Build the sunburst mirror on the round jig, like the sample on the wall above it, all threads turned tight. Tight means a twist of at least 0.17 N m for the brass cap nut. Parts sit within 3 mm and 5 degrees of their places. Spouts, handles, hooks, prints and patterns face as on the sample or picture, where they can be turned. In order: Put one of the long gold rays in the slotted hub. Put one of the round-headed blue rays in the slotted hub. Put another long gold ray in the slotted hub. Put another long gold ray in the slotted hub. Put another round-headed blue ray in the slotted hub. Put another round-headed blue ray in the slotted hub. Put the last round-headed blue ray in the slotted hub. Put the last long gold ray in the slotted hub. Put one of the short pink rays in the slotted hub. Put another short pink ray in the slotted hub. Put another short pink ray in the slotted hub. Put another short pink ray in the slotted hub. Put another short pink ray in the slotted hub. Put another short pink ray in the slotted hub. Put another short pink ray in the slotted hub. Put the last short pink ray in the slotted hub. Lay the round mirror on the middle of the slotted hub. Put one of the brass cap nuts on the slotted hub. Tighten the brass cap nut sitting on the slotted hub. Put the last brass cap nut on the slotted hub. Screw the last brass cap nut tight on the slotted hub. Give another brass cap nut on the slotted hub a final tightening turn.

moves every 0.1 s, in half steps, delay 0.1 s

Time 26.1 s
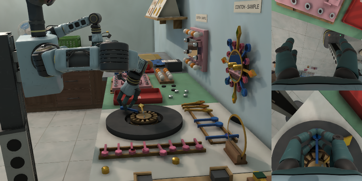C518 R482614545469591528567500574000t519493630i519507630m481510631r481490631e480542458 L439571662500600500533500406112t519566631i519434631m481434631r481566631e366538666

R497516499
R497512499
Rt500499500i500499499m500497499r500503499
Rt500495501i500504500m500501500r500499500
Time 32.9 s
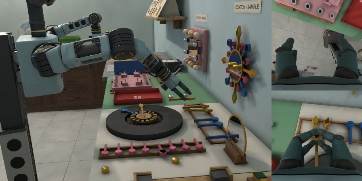C518 R551606547568572511516500401000t519495631i519508631m481510631r481490631e484533475 L439571662500600500533500406112t519566631i519434631m481434631r481566631e366538666

R415520405499514503500t500502499i500496499
R424524415498512501500
R441524433498510501500i500496498
R454522448500508500500
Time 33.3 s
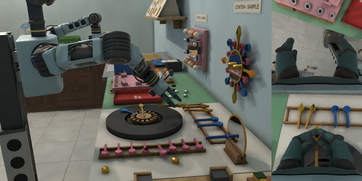C518 R537609532568573506508500400000t519495631i519508631m481510631r481490631e480536461 L439571662500600500533500406112t519566631i519434631m481434631r481566631e366538666

R471516467t500502499
hold
hold
hold
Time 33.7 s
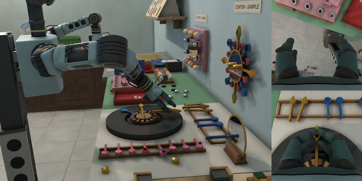C518 R532611527569573504506501400000t519495631i519508630m481510631r481490631e479537457 L439571662500600500533500406112t519566631i519434631m481434631r481566631e366538666

Ri500497499
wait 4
R500500500
hold
hold
R499498498
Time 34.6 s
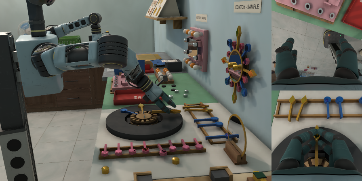C518 R533611527568573504506500400000t519495631i519508631m481510631r481490631e479537458 L439571662500600500533500406112t519566631i519434631m481434631r481566631e366538666

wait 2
R499506498
R500514500
R500520500
R499520498
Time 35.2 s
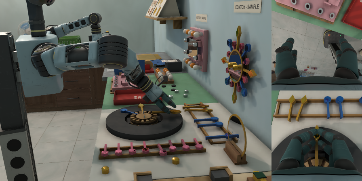C518 R533613527568573504506500400000t519495631i519508631m481510631r481490631e480538458 L439571662500600500533500406112t519566631i519434631m481434631r481566631e366538666

R497516499
R497512499
R497506499t500499499i500499499m500497498r500503498
Rt500494500i500504500m500501499r500499499
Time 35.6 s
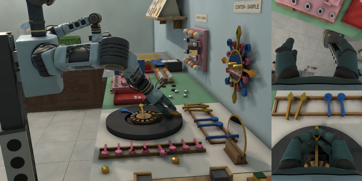C518 R533615527569573504506500400000t519495631i519508631m481510631r481490631e480539459 L439571662500600500533500406112t519566631i519434631m481434631r481566631e366538666

Rt500490501i500507501m500504500r500496500
Rt500492501i500507501m500505500r500496500
Rr500496501
Rt500499500i500502500m500505501r500496501
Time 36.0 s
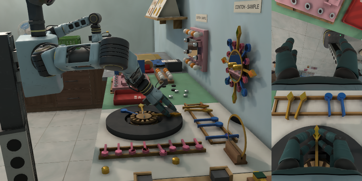C518 R533615527568573504506500400012t519486631i519514631m481512630r481488631e480539459 L439571662500600500533500406112t519566631i519434631m481434631r481566631e366538666

R499496498r500496501
R499492498
R499482498r500496501
R497472499t500498500i500502500m500502500r500498500
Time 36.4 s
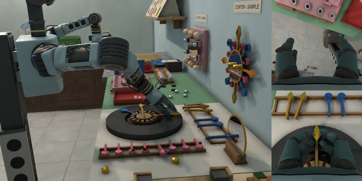C518 R533615527568573504506500400013t519485631i519515631m481516631r481485631e480539458 L439571662500600500533500406112t519566631i519434631m481434631r481566631e366538666

R497464499m500501500
R502462499
R516466505499502503500e502480512
R538472515499506504500e510480530
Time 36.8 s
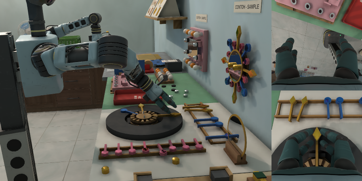C518 R533609527568573504506500400017t519484631i519516631m481517631r481483631e479537458 L439571662500600500533500406112t519566631i519434631m481434631r481566631e366538666

R566482529500512506500
R592492540501516508500
R618502553499520511500
R634510558500524513500
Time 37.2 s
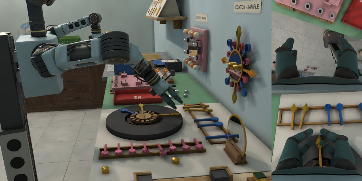C518 R545607532565576499499500400017t519484631i519517631m481517631r481483631e483536469 L439571662500600500533500406112t519566631i519434631m481434631r481566631e366539666

R633516560502524512500
R620520554504520511500
R596520543502516508500
R570520530504512505500
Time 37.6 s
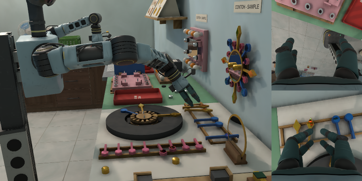C518 R568610542557581491485499401017t519483631i519517631m481517631r481483631e486544492 L439571662500600500533500406112t519566631i519434631m481434631r481566631e366539666

R541514516
hold
R504502499
hold
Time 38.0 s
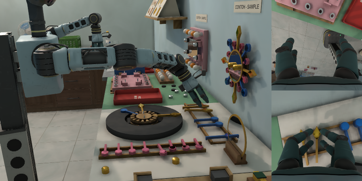C518 R573612545556582490482500402017t519483631i519517631m481517631r481483631e485549502 L439571662500600500533500406112t519566631i519434631m481434631r481566631e366539666

hold
hold
hold
R497510499
R497522497
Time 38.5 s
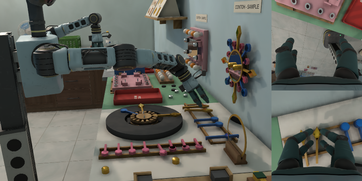C518 R573612545556582490482500402017t519483631i519517631m481517631r481483631e485549502 L439571662500600500533500406112t519566631i519434631m481434631r481566631e366539666

R497532497
R497534497t500506500i500495500m500495500r500505500
R497528497
R497520497t500506500i500495500m500495500r500505500
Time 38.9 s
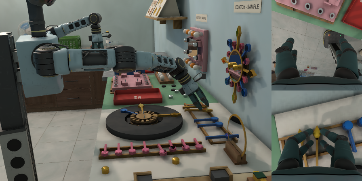C518 R573617545556582490482500402013t519486631i519515631m481515631r481485631e485553503 L439571662500600500533500406112t519566631i519434631m481434631r481566631e366539666

Rt500506500i500495500m500495500r500505500
R497504497t500506500i500495500m500495500r500505500
Rt500506500i500495500m500495500r500505500
R497496497i500495500m500499500r500501500
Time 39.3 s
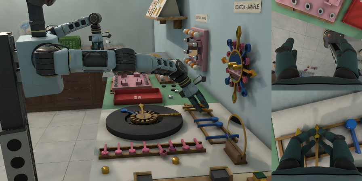C518 R573619545557582490482500402000t519493631i519509631m481511632r481489632e485554504 L439571662500600500533500406112t519566631i519434631m481434631r481566631e366539666

R497486497t500502499i500497499m500496498r500504498
R496474495500502500500t500505497i500492496m500490496r500510496
R483458487500510500500t500503498i500495497m500493497r500507497
R466450473500518500500
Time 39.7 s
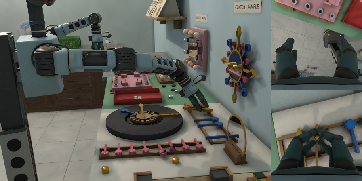C518 R573617545556582489481500402000t519495631i519507631m481510631r481490631e485551502 L439571662500600500533500406112t519566631i519434631m481434631r481566631e366539666

R442442456500532500500i500496498
R420442440500544500500e506434433
R398456423500558500500e499434431
R381474410501568502500
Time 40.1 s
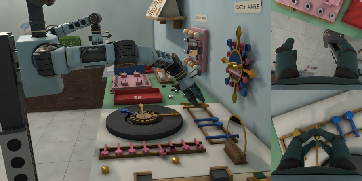C518 R564608538554582480464501407000t519495631i519508631m481510632r481490631e486540491 L439571662500600500533500406112t519566631i519434631m481434631r481566631e366539666

R370490403499574503500
R367496400499578503500
R365498400499578503500t500502499i500496499
R366500402499578503500i500497499
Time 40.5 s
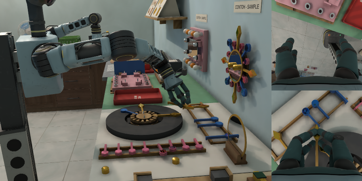C518 R543606522542582461430501428000t519495631i519508631m481510632r481490631e485535479 L439571662500600500533500406112t519566631i519434631m481434631r481566631e366539666

R366506402499578503500i500497498
R366514404499578503500
R375522412499572503500
R389524422499564503500e485510446
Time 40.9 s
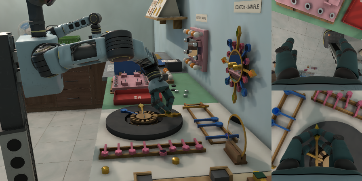C518 R521607507522582447407502464000t519495631i519508631m481510632r481490631e482535467 L439571662500600500533500406112t519566631i519434631m481434631r481566631e366539666

R411524438499552503500
R432520452499540503500
R459514471499524503500
R478508484
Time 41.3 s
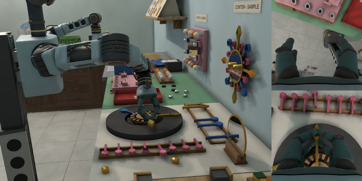C518 R506611496505582443400501493000t519495631i519508630m481510632r481490631e480537460 L439571662500600500533500406112t519566631i519434631m481434631r481566631e366538666

hold
hold
hold
hold
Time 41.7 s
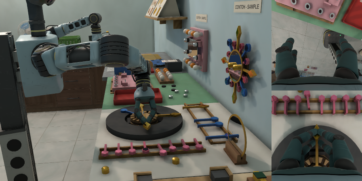C518 R505612496503582443400500494000t519495631i519508630m481510632r481490631e480537460 L439571662500600500533500406112t519566631i519434631m481434631r481566631e366538666

hold
R497506497
R497514497500502500500
R497520497
R499520496
R499518498
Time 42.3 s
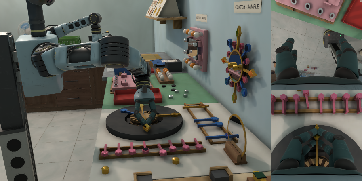C518 R505614495503582443400500495000t519495631i519508630m481510632r481490631e480538460 L439571662500600500533500406112t519566631i519434631m481434631r481566631e366538666

R497512499r500506498
Rt500499499i500499499m500497498r500503498
R497504499t500494500i500503500m500501499r500499499
Rt500490501i500506501m500504500r500496500
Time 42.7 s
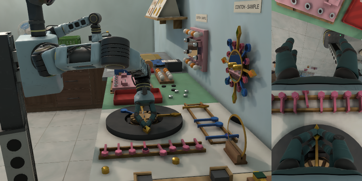C518 R505615495503582443400500495000t519493630i519509630m481510631r481489631e481539461 L439571662500600500533500406112t519566631i519434631m481434631r481566631e366538666

Ri500506501m500505500r500496500
Rm500505501r500495501
Rt500499500m500505501
Rm500505501r500495501
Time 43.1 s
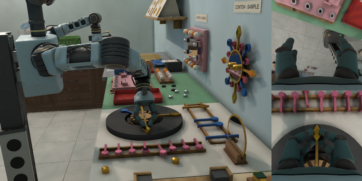C518 R505616495503582443400500495013t519485631i519514631m481513630r481488630e481539461 L439571662500600500533500406112t519566631i519434631m481434631r481566631e366538666

Rm500505501r500494501
R499498498m500505501
R499494498m500505502
R499482498
R497472499t500498500i500502500m500503501r500497501
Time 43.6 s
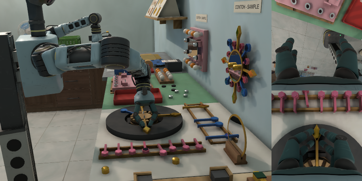C518 R505615495503582443400500495013t519486631i519514631m481516631r481483631e481539460 L439571662500600500533500406112t519566631i519434631m481434631r481566631e366538666

R497464499m500500499r500499500
R501462497500498500500m500499499r500501500
R518466498500488500500
R540474502500474500500
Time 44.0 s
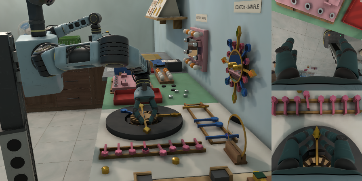C518 R506609495504582443400500494016t519484631i519516631m481517631r481483631e480536459 L439571662500600500533500406112t519566631i519434631m481434631r481566631e366538666

R571484505500454500500
R599490506500438500500
R625496508500418500500e500488506
R647498512499406498500
